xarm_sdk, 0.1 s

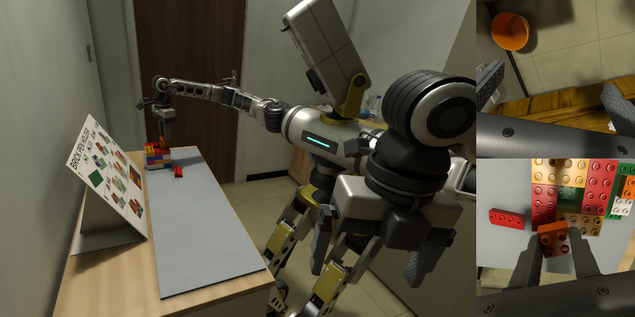R 328 -573 944, 0 1 -100, 9 -100 -1, 30. L 400 300 1075, 0 0 -100, -75 66 0, 110. Base. Camera 677 380 1331, -55 -71 -43, -81 59 6
right.set_servo_cartesian([327.8, -572.7, 943.6, -179.7, 0.1, 4.9])
right.set_gripper_position(234)
left.set_servo_cartesian([399.7, 299.7, 1075.3, 179.9, -0.2, -131.7])
left.set_gripper_position(850)
base.move(0.0, 0.0, 0.0)

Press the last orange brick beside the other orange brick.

right.set_servo_cartesian([324.0, -624.5, 934.6, -180.0, -0.3, -1.1])
right.set_gripper_position(0)
left.set_servo_cartesian([399.5, 299.5, 1075.3, 179.8, -0.2, -131.7])
